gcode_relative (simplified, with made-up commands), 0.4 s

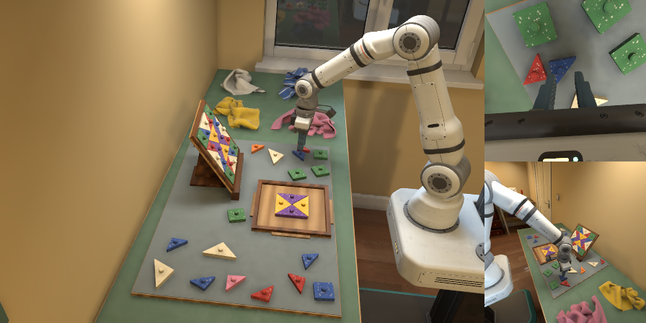R 472 -228 72, 0 0 -100, 17 98 0, 26. Base. Camera 522 1093 925, 10 -81 -58, -99 -13 2

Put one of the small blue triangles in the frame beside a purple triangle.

G91 G1 X0.2 Y-8.7 Z-7.3 A0.2 B0.5 C0.1 S25.6
